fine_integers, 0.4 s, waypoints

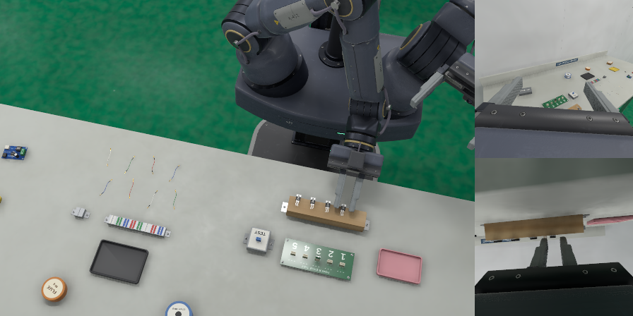R 396 84 48, 92 -3 -39, 4 100 0, 21. L 324 205 319, 82 -55 -16, -56 -83 -4, 110. Camera 876 -5 1102, -45 -14 -88, -24 97 -3
39617,8397,4750,379,19712,-216,2119,32393,20507,31940,20532,-6630,17674,11000

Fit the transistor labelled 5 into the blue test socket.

39720,8352,4353,373,19717,-202,24,32384,20497,31941,20534,-6644,17678,11000
